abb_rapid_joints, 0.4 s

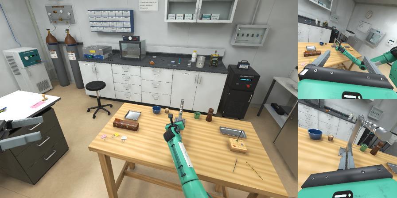R joints 22 11 15 76 -49 -39 25, 723 -594 82, 64 -73 -24, -57 -66 48, 4. L joints 47 37 -29 108 -65 59 -29, 572 81 424, 5 -99 -11, -98 -8 20, 110. Torso joints 747. Camera 135 -44 704, 76 -42 -50, -49 -87 0
T_ROB_R: MoveAbsJ [22.1,11.0,15.2,75.6,-48.7,-39.0,24.7], vmax, fine, tool0;
T_ROB_R: g_MoveTo 3.8;
T_ROB_L: MoveAbsJ [47.3,36.7,-28.8,107.7,-65.2,59.3,-29.3], vmax, fine, tool0;
T_ROB_L: g_MoveTo 110.0;
Set_torso [747.3];

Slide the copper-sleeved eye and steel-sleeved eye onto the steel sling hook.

T_ROB_R: MoveAbsJ [22.4,11.0,15.1,75.7,-48.4,-39.3,24.3], vmax, fine, tool0;
T_ROB_R: g_MoveTo 0.0;
